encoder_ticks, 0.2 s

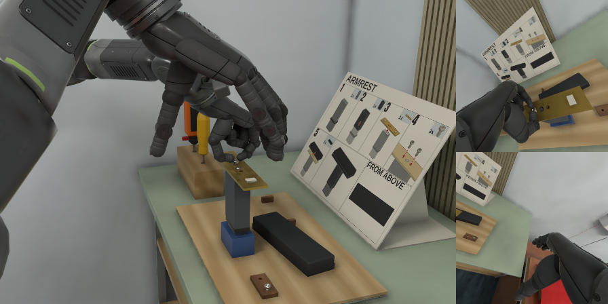R joints 116 22 -65 91 -111 105 -118, 556 -63 1060, 0 0 -100, 100 0 0, 96, tips 15 -12 123, 21 106 124, 4 106 125, -13 107 122, -28 104 102. L joints 112 53 -92 96 62 -83 72, 615 321 890, 0 -1 -100, -88 -47 1, 1, tips 18 -34 106, 19 -55 108, 6 -45 63, -10 -42 56, -22 -42 51. Torso joints 155. Camera 527 -570 1236, 8 94 -34, 100 -8 0
3369,2299,1305,3089,780,3245,703,96,15,-12,123,21,106,124,4,106,125,-13,107,122,-28,104,102,3323,2653,997,3135,2752,1107,2863,1,18,-34,106,19,-55,108,6,-45,63,-10,-42,56,-22,-42,51,155

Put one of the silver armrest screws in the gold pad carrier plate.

3369,2299,1305,3088,780,3245,703,96,15,-12,123,21,106,124,4,106,125,-13,107,122,-28,104,102,3323,2652,997,3133,2752,1108,2863,6,18,-30,106,18,-60,108,6,-45,65,-10,-41,58,-21,-42,51,155
